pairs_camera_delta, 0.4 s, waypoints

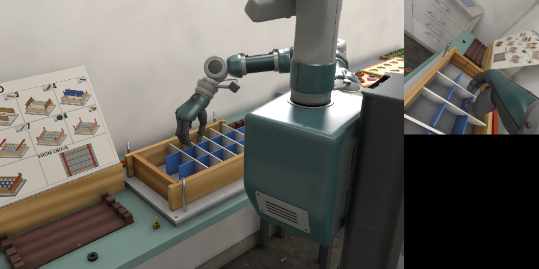R -26 17 1237, 3 90 43, -79 28 -55, 24, tips 15 27 124, 23 67 126, 6 66 126, -10 40 66, -22 39 60. Base. Camera 660, -3 -90 -43

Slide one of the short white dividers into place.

position x=+69 y=-10 z=+52 rotation rx=+1.1 ry=+1.6 rz=-0.1 grip=+1 thumb thumb_x=+0 thumb_y=+0 thumb_z=+0 index index_x=+0 index_y=+0 index_z=+0 middle middle_x=+0 middle_y=+0 middle_z=+0 ring ring_x=+0 ring_y=+0 ring_z=+1 little little_x=+0 little_y=+0 little_z=+1 | base forward=+0 left=+0 turn_left=+0.0
